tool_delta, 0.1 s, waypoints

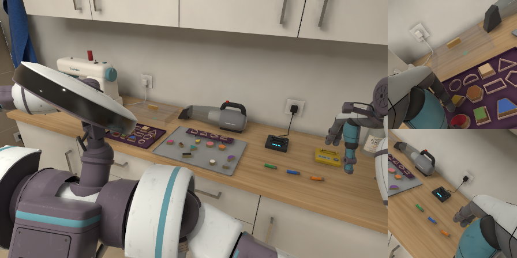R 437 389 596, 0 100 0, 16 0 99, 119, tips 21 -14 152, 30 130 154, 6 130 155. L -365 575 1053, -1 100 1, -20 1 -98, 16, tips 21 -32 153, 23 -82 155, 9 -55 79. Base. Camera 623, 1 48 88, 100 -3 0

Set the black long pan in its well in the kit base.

R500500500 L512503477500500500504t500504500i499495500m500501508 B500500500
